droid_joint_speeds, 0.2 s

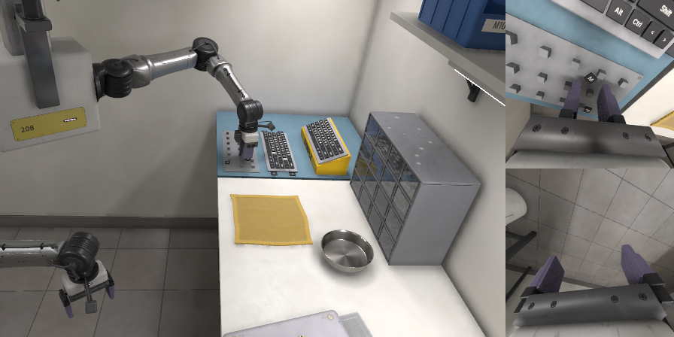R joints 52 17 -59 81 51 -98 51, 561 -84 695, 0 0 -100, 0 -100 0, 94. L joints 70 103 -90 108 88 -70 75, 297 612 789, 0 0 -100, 94 -33 0, 30. Torso joints 197. Camera 1301 -225 1591, -63 55 -55, 61 79 9

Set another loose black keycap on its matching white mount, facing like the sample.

[0.00, 0.00, 0.00, 0.00, 0.00, 0.00, 0.00, 0.00, -0.03, -0.02, -0.03, 0.05, -0.07, 0.06, 0.14, 0.69, 0.000]
